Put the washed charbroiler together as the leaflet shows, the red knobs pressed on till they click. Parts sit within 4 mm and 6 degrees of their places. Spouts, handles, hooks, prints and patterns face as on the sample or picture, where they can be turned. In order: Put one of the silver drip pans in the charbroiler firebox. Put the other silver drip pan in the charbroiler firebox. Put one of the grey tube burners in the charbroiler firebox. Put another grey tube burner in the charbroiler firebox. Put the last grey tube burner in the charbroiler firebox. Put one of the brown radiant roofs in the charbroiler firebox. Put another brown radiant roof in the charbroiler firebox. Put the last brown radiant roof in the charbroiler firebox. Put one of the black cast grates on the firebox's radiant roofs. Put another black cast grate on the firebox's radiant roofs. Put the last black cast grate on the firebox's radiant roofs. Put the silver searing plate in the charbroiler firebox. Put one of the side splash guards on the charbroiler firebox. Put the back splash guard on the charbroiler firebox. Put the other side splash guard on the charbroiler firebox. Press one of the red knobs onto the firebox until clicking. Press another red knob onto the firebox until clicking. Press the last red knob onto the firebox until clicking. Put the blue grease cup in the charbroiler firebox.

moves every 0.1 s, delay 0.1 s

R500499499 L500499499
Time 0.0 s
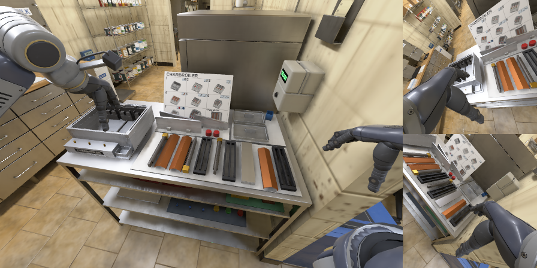C541 R588577306500600500483500599096t515488623i521606624m504606625r487607622l472604602e623586244 L434567345499600500517501402096t515512623i521394624m504394625r487393622l472396602e386554274 E490541

E508509
E524527
R499500498 L499500498 E539544
E540546
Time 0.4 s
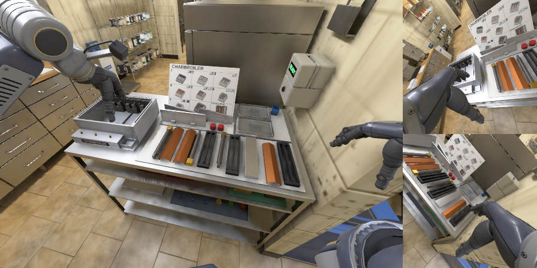C544 R592575302500600500488500599096t515488623i521606624m504606625r487607622l472604602e623585238 L441566349499600500512500401096t515512623i521394624m504394625r487393622l472396602e389553281 E493544

hold
hold
hold
hold
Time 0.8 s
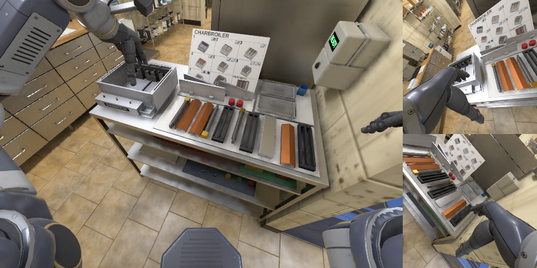C552 R600573292500600500500500600096t515488623i521606624m504606625r487607622l472604602e624582225 L455563356499600500500500400096t515512623i521394624m504394625r487393622l472396602e396550294 E500552

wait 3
R499498499 L499498499
R500493499e500493501 L500493499e500493500
R500485499e500485500 L500485499e500485500
R499478498e501478501 L499478498e501480501
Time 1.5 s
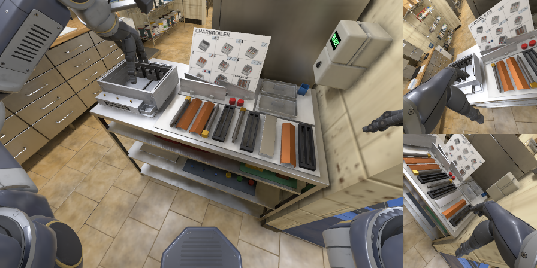C552 R600572292500600500500500600096t515488623i521606624m504606625r487607622l472604602e624582224 L455563356500600500500500400096t515512623i521394624m504394625r487393622l472396602e396550295 E500552

R499475498e502476502 L499475498e502479501
R499478499e501479502 L499478499e501480501
R499479499e500480501 L499479499e500480501
R499479499e500479501 L500479499e500479500
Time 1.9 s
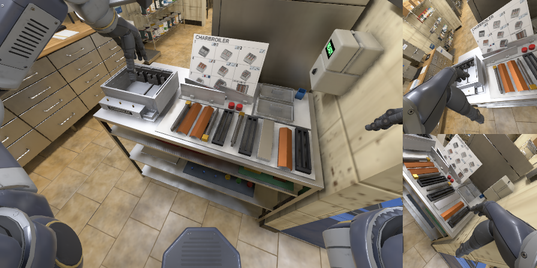C552 R600571292500600500500500600096t515488623i521606624m504606625r487607622l472604602e624581225 L455561356500600500500500400096t515512623i521394624m504394625r487393622l472396602e396549295 E500552

R500480499e500481500 L500480498e500480500
R500485499e498485499 L499486498e499484500
L499494499e498491499
L499499499e500498500
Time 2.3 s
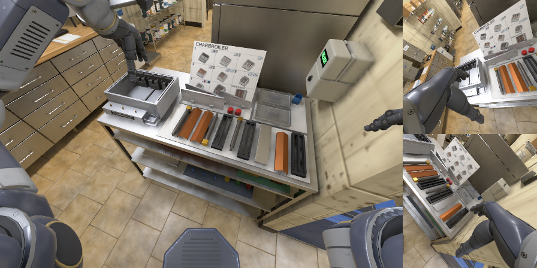C552 R600572292500600500500500600096t515488623i521606624m504606625r487607622l472604602e624582225 L455563356499600500500500400096t515512623i521394624m504394625r487393622l472396602e396550295 E500552

hold
R499498499
hold
hold
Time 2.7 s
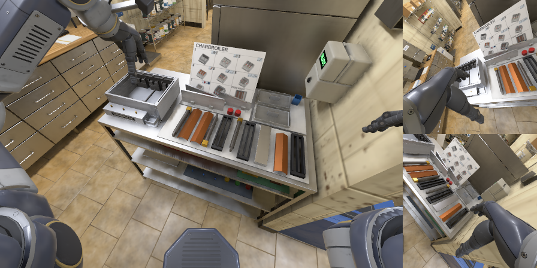C552 R600573292500600500500500600096t515488623i521606624m504606625r487607622l472604602e624582224 L455563356499600500500500400096t515512623i521394624m504394625r487393622l472396602e396550295 E500552

Rr500499500
Ri501500500m501500500r500480501l501492504
Ri502500500m502500500r501448487l503463506
Ri502500500r502438457l507439486
Rr502460448l506448460
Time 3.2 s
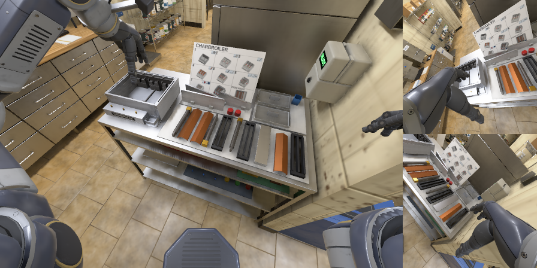C552 R600573292500600500500500600096t515488623i522605624m505606625r488580621l473590608e624582224 L455563356499600500500500400096t515512623i521394624m504394625r487393622l472396602e396550295 E500552

Rr502488463l504475456
Rr501499488l500497472
Rr500500498l500500492
R499500499t500504501i500493501m500496500r500500497l500501496
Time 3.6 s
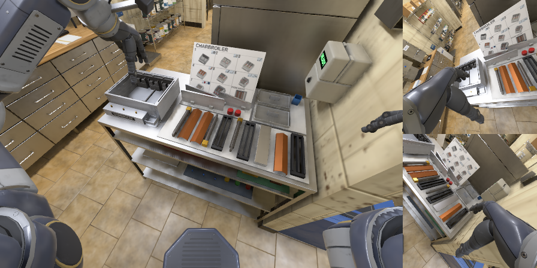C552 R600573292500600500500500600096t515488623i523606624m506606625r490540569l479538564e624582224 L455563356499600500500500400096t515512623i521394624m504394625r487393622l472396602e396550295 E500552

R499502500t500512501i500485501m500488500 L496499497500501500500
R498507503i501486500m500488500 L492500494500503500500
R495518511t500513500i501489500m500488500 L480504487500507500500
R493530519t500512500i500488500m500488500 L467510479500512500500
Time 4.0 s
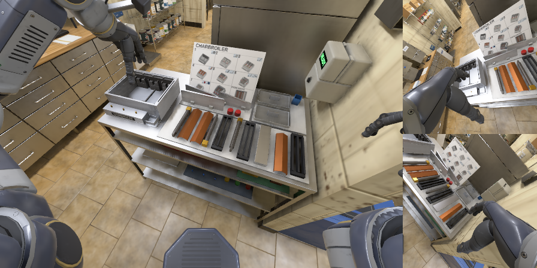C552 R600574292500600500500500600080t515498624i523591625m506596625r490540567l478539560e623583225 L454563355499600500498500400096t515512623i521394624m504394625r487393622l472396602e394551293 E500552

R490541526t500513500i500487500m501488500 L455523472500516499500e466539460
R488549531t500513500i500488500m501488500 L448535468500518499500e468552449
R488552533t500511500i500495500m500488500 L445545466500520499500e476559442
R489553534t500510500i500495500m500493500 L445551465500521500500e487561439
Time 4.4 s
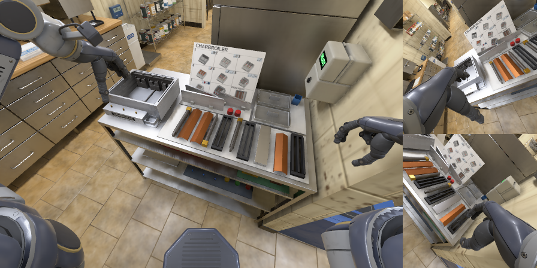C552 R596592304500600499500501600050t515513624i524576625m507581625r490540567l478539560e619596229 L436573344500600500476500403096t515512623i521394624m504394625r487393622l472396602e381568277 E500552

R489554534t500502500i500496500m500495500 L446553465500520500500e498557440
R489554534t500502500m500497500 L448552466500519500500e506548446
R490554534t500504499i500498499m500497499r500500499 L455546470500517501500e510536458
R490553533t501518496i499492498m500491497r500500497l501500498 L464537476500515501500e510524471
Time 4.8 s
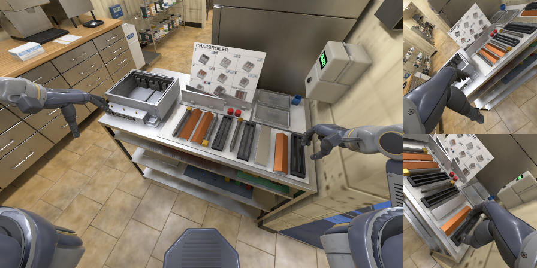C552 R591615319500600499500501600036t515520624i524571625m506572625r490540567l478539560e612610234 L413596330501600500448501414096t515512623i521394624m504394625r487393622l472396602e380593251 E500552

R492546529501499500500t500504500i500498500m500498500r500500499l501500500 L477523485500510501500
R494537523t501511498i499494500m500494499r500501498l500500499 L489511492500505501500
R497524515t499491502i500505501m500504502r500500501l500500501 L497503497
R499512507m500504501
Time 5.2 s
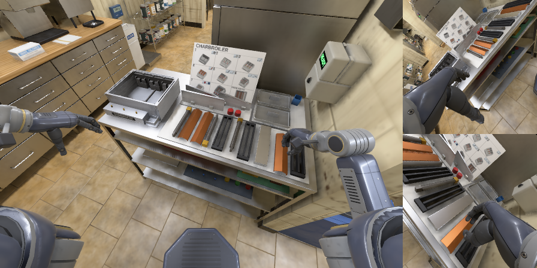C552 R587636332499600499499501600021t516531623i523566625m506567624r490540565l479539559e604618238 L401608322500600501436501423096t515512623i521394624m504394625r487393622l472396602e383600242 E500552

hold
hold
hold
L500499499
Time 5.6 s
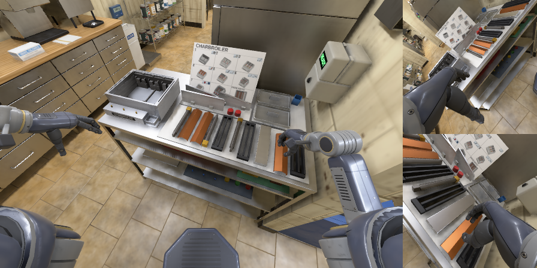C552 R587639334500600500499500600033t515523624i523571625m507571625r490540566l479539559e603619239 L401608322500600500436500423096t515512623i521394624m504394625r487393622l472396602e383600242 E500552

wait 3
R501499498 L500499498
hold
L501499498
hold
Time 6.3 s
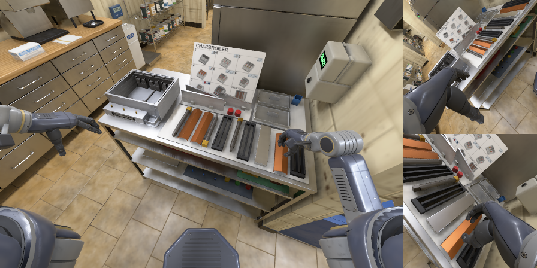C552 R587639334500600500499500600033t515523624i523571625m507571625r490540566l479539559e603619238 L401608322500600500436500423096t515512623i521394624m504394625r487393622l472396602e383600241 E500552

hold
L500499499 B503502496
B511508486
B523516472
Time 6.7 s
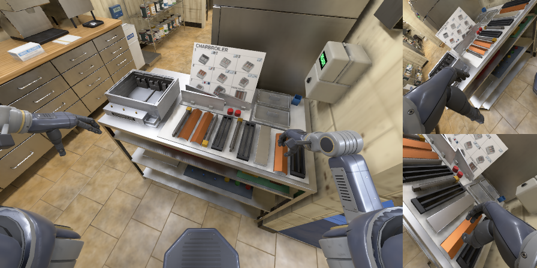C552 R587639334500600500499500600033t515523624i523571625m507571625r490540566l479539559e603619239 L401608322500600500436500423096t515512623i521394624m504394625r487393622l472396602e383600242 E500552

B534523458
B543528448
B548531441
B550532439
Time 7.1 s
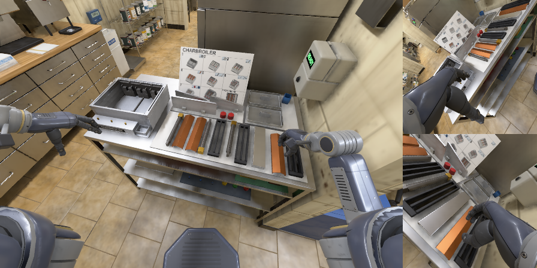C552 R587639335500600500499500600033t515523624i523571625m507571625r490540566l479539559e603619240 L401607323500600501436500423096t515512623i521394624m504394625r487393622l472396602e383600243 E500552

B548531441
B543528447
B536523456
B526516468
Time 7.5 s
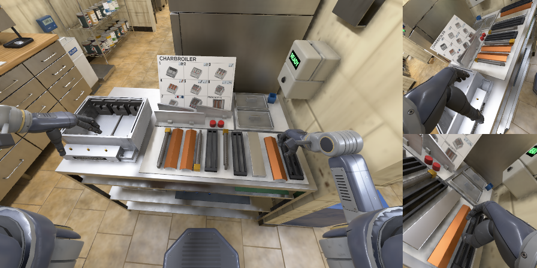C552 R587639334500600500499500600033t515523624i523571625m507571625r490540566l479539559e604619237 L402608322500600500436500424096t515512623i521394624m504394625r487393622l472396602e384600241 E500552

B513509483
hold
hold
hold
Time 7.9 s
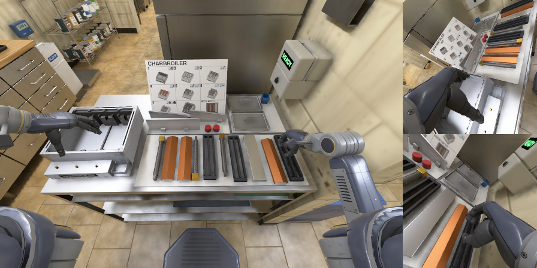C553 R587639333500600500499500600033t515523624i523571625m507571625r490540566l479539559e603619236 L402608321500600500436500424096t515512623i521394624m504394625r487393622l472396602e384600239 E500552

hold
hold
hold
hold
